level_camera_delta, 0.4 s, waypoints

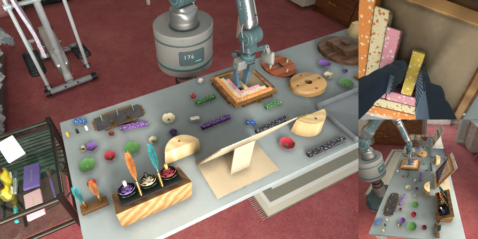R 271 840 1020, 0 100 0, 91 0 42, 22. Base. Camera 860, -3 73 69, 100 5 0

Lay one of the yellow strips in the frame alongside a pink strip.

R498492499 B500500500
